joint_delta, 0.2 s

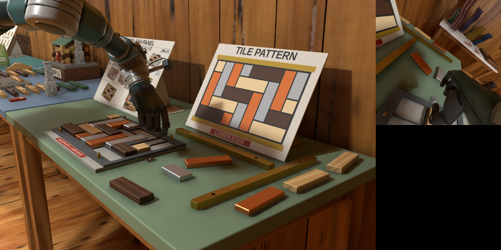R joints 67 104 -92 115 58 -94 140, 249 -560 913, -1 -2 -100, -53 -85 2, 28, tips 16 17 107, 16 76 107, 7 44 74, -10 40 66, -21 39 59. Torso joints 717. Base. Camera -559 -1092 1232, 84 46 -29, 47 -88 -2

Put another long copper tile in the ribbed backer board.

R500480518378528513452500t500500500i500500500r500500500l500500500 B500500500
